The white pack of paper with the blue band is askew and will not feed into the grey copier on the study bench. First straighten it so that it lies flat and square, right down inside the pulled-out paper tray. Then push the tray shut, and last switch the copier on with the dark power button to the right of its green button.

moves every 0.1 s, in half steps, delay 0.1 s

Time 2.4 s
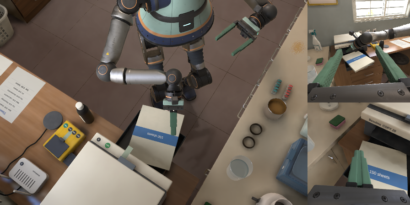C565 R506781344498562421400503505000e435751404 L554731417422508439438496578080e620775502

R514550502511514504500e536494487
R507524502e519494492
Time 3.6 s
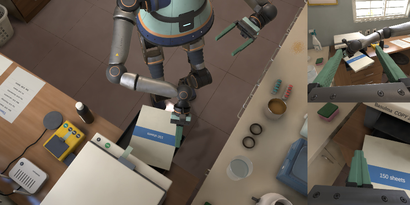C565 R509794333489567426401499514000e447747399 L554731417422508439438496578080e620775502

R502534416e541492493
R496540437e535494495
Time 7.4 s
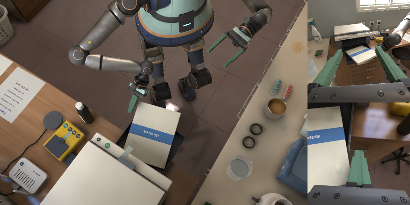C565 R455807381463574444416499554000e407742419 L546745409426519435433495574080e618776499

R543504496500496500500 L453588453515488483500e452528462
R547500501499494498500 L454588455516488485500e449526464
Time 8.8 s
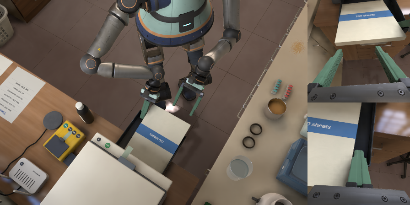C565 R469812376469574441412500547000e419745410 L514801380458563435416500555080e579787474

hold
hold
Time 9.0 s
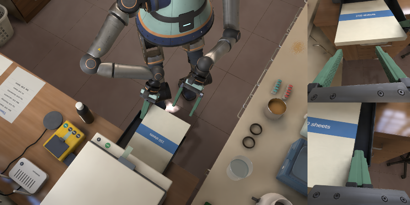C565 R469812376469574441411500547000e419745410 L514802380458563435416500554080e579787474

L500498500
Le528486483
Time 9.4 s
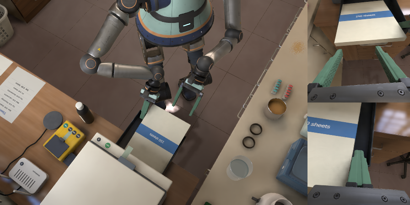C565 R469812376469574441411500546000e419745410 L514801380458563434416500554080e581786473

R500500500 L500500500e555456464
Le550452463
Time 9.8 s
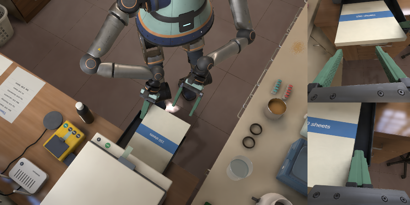C565 R469812376469574441411500547000e419745410 L514801380458563434416500554080e593777465

L498498501e534440463
L497500500e525440464
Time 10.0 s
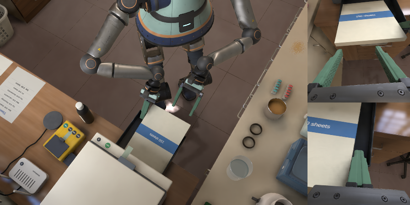C565 R469812376469574441411500546000e419745410 L514802380458563434416500554080e597771460

L489510493e504464473
L482524484e482494484
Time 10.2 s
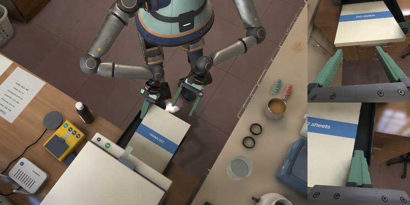C565 R469812376469574441411500546000e419745410 L514802380458563434416501554080e600764457

L474526477
L474520474
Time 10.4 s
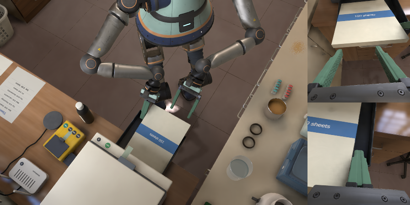C565 R469812376469574441411500546000e419745410 L511805377458563434416500554080e598763455

L476512473e471490480
L479506471
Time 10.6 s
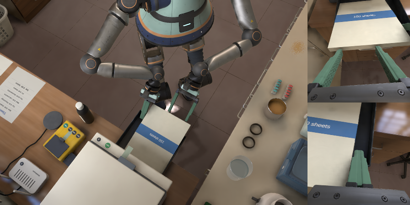C565 R469812376469574441411500546000e419745410 L509807375458563434416500554080e594764453

L480502468
L481502469
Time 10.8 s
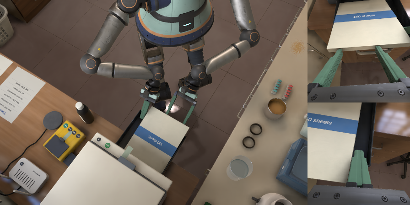C565 R469812376469574441411500547000e419745410 L507807371458563435416500554080e592762451

L481502469
L481502469
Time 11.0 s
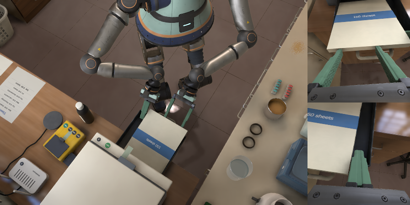C565 R469812376469574441411500547000e419745410 L504807368458563435416500554080e588761449

L479502471
L479502471
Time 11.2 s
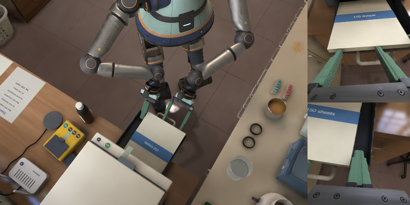C565 R469812376469574441411500547000e419745410 L502808365458563435416500554080e585760447

L482502471
L483502472
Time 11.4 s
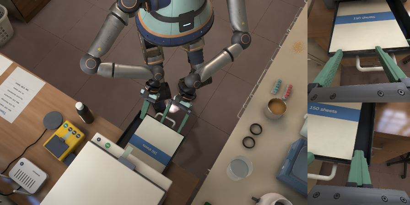C565 R469812376469574441411500547000e419745410 L500808361458563435416500554080e581759446

L489502483
hold
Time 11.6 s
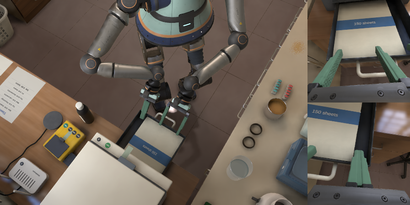C565 R469812376469574441411500547000e419745410 L498808359458563434416500554080e577758445

L500500500
hold
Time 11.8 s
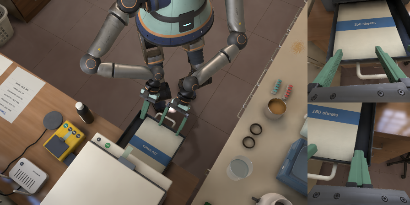C565 R469812376469574441411500546000e419745410 L498808358458563434416501554080e576758444

hold
R502484503 L505488509
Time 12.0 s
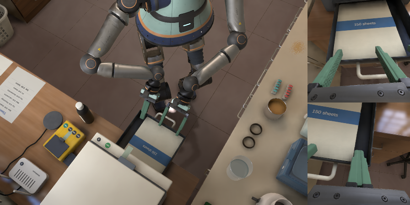C565 R469812376469574441411500546000e419745410 L498808358458563434416501554080e576758444

R507466509 L513472520
R531464516497494500500e517494486 L526456530498502504500
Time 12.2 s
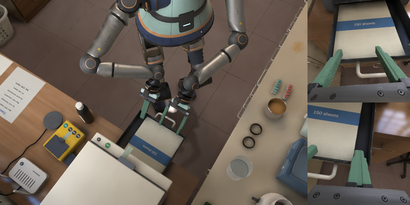C565 R469810376469574441411500546000e419745410 L499806360458563434416500554080e577758444

R559476520494486502500e546494468 L540446537497504505500e576488512
R579492522492482503500e573492457 L551438539493506508500e587484520
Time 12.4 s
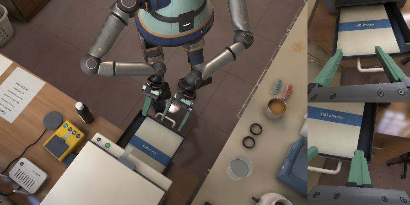C565 R473806378471574439410501544000e420744409 L502801364457562434416500555080e583758445

R587504523492478503500e591488453 L557436539490508510500e590486530
R587512523492476503500e599488457 L562434540489508512500e592486539
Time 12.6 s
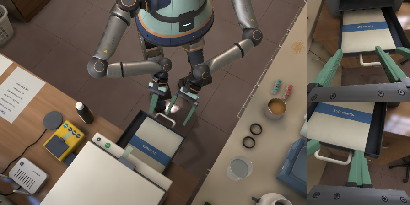C565 R482806381475571435407501537000e428743404 L508794368453558434418499557080e592756447

R584514522492478503500e599490467 L562434540489508512500e588482543
R566524512494484502500e583494480 L561434538489510512500e583476547
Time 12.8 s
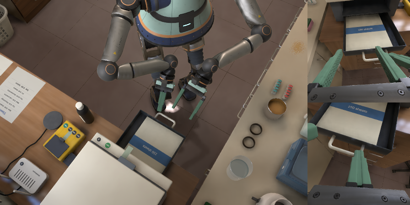C565 R491807383480569430404500528000e439742400 L515787372449553432419498559080e602755452

R544534498496490501500e557504491 L561434538489510512500e577472552
R519532485 L558438538489508512500e569470552
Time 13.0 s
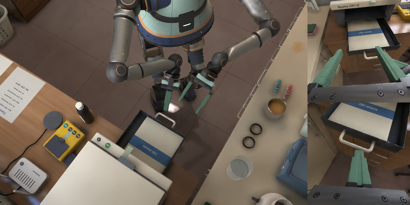C565 R498810384483567428403500523000e448741397 L522780376444548432422497562080e611753457

R497524477 L550444534490508510500e561464548
R484512470 L538458526492506506500e543472538
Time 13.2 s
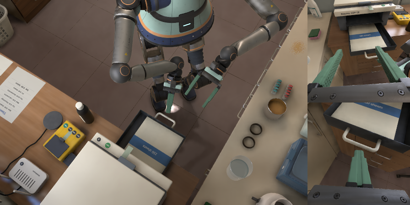C565 R499814382483567427402500522000e452742397 L528774381441543432423496564080e619749463

R480504468 L525474516494504505500e524482524
R479500463 L512486508
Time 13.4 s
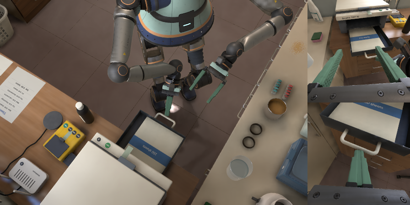C565 R497815379484567428402500522000e450742397 L532769383438540432425496566080e624746467

R476500460 L504496502
R482500471
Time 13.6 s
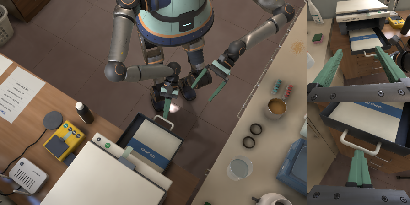C565 R495815376484567428402500522000e447740397 L533768384438539432425496566080e626745469

R490500485
hold
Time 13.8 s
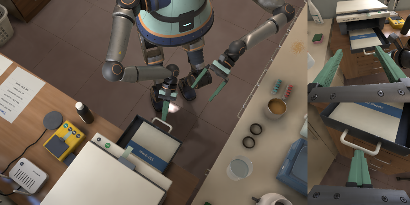C565 R494815374484567428402500522000e445739397 L533768384438539432425496566080e626745469

hold
hold
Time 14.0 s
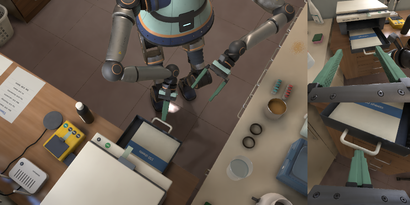C565 R494815374484567428402500522000e444739398 L533768384438539432425496566080e626745469

R487498477
R475498459
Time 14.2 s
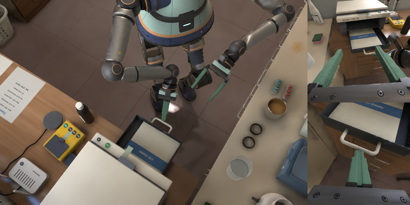C565 R494815374484567428402500522000e444739398 L533768384438539432425496566080e626745469

R460498437496502501500
R452498426e459476507
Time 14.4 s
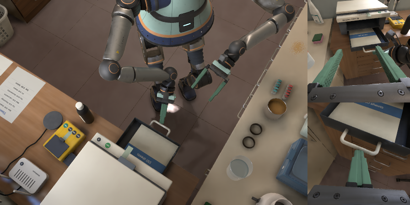C565 R491815369484567428402500522000e442738398 L533768384438539432425496566080e626745469

R447498420496500501500e461476508
R445496418496500501500e460482511
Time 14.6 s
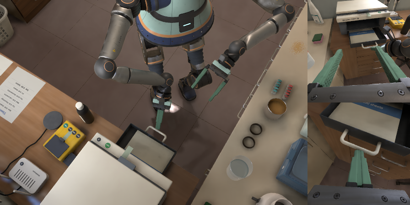C565 R486815361483567427402500522000e437736399 L533768384438539432425496566080e626745469

R445496418496500501500e467486510
R444496417496502501500e472486510
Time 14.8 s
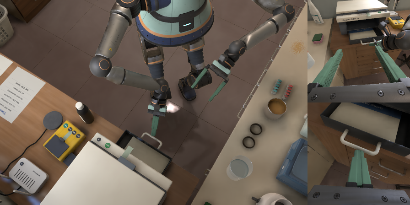C565 R480815353484566427402500522000e433734400 L533768384438539432425496566080e626745469

R445496418494502502500e476488509
R445496421e479494509
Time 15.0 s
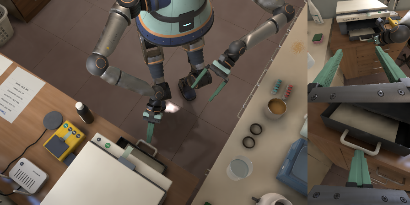C565 R475815345484565426402500522000e430732401 L533768384438539432425496566080e626745469

R452494433496500501500e487496506
R461494444496500501500
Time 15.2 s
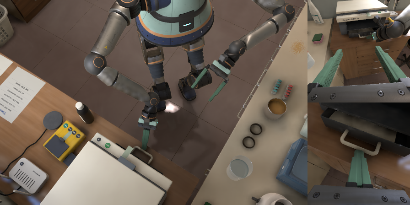C565 R470815337484564425402500522000e428731401 L533768384438539432425496566080e626745469

R470496460
R477496467
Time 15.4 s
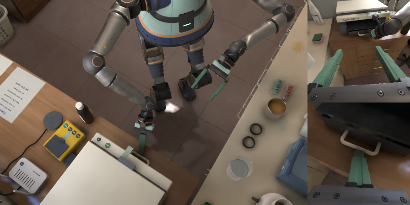C565 R467815332484564425402500521000e427731402 L533768384438539432425496566080e626745469

R479496473
R480496475
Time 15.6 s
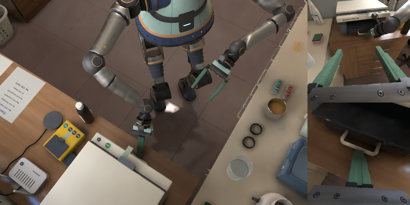C565 R465815330484564425402500521000e427731402 L533768384438539432425496566080e626745469

R486498483
hold
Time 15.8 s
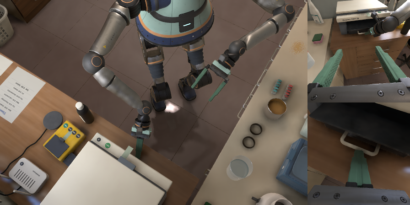C565 R464815328484564425402500521000e427731402 L533768384438539432425496566080e626745469

hold
hold
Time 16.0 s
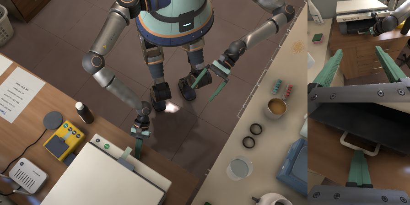C565 R464814327483564425402500521000e427731402 L533768384438539432425496566080e626745469

R495498491
R492498486
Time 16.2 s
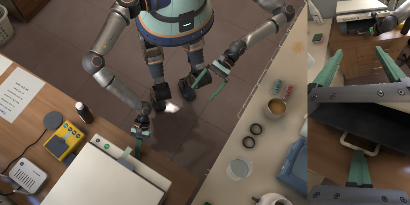C565 R464815327483564425402500521000e427731402 L533768384438539432425496566080e626745469

hold
hold
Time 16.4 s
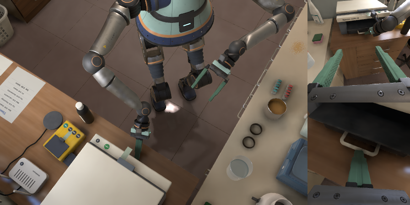C565 R463814327484564425402500521000e427731402 L533768384438539432425496566080e626745469

hold
hold
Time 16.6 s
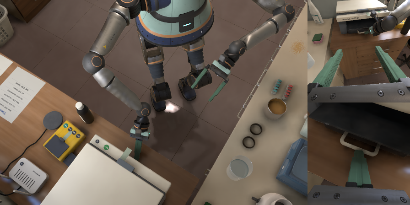C565 R463814326484564425402500521000e427731402 L533768384438539432425496566080e626745469

R503494513
R510486533
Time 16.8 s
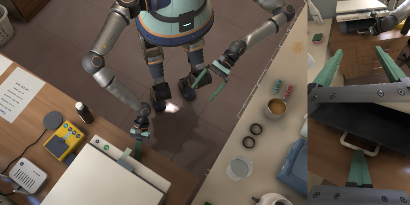C565 R463814326483563424402500521000e427731402 L533768384438539432425496566080e626745469

R512470554e479480509
R505450565
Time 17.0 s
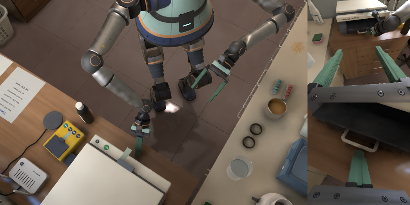C565 R464812331483563424402500522000e425731403 L533768384438539432425496566080e626745469

R487436561502502499500
R471428551504502499500
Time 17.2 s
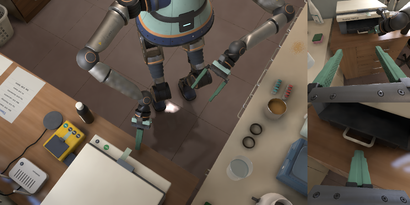C565 R464806338483563424402500522000e422727404 L533768384438539432425496566080e626745469

R457424536509504498500
R450424527513508497500
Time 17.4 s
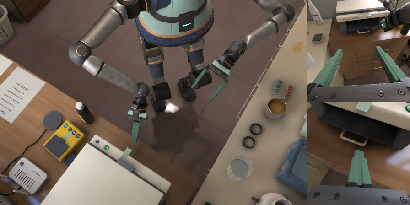C565 R461798343483565426403500523000e415724409 L533768384438539432425496566080e626745469

R443424522515508496500
R438426519513508497500
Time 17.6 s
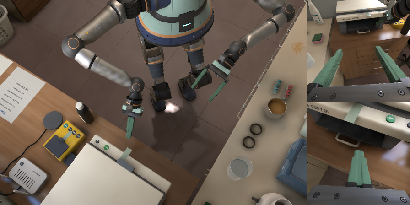C565 R455789346481569430403500526000e408721415 L533768384438539432425496566080e626745469

R432434511510506497500
R427442504509504498500
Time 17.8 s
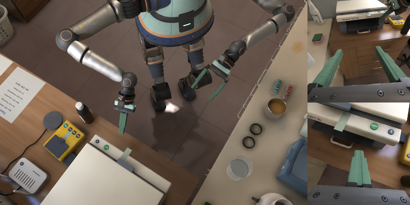C565 R448781347480572433404500528000e402719422 L533768384438539432425496566080e626745469

R422456498506504498500
R424470491
